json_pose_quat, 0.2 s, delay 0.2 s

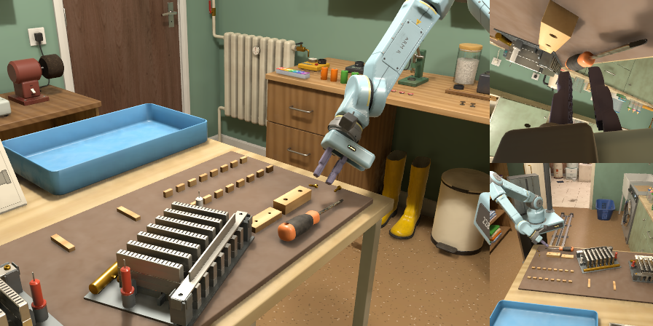R 504 -97 76, 48 57 -67, -86 14 -50, 17. Base. Camera 616 791 476, 4 -92 -40, -100 -5 1
{"arm": {"position": [0.504, -0.097, 0.076], "rotation": [0.407, -0.655, 0.636, 0.030], "gripper": 0.017}, "base": [0.000, 0.000, 0.000]}

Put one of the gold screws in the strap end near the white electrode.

{"arm": {"position": [0.466, -0.150, 0.065], "rotation": [0.428, -0.412, 0.789, 0.156]}}
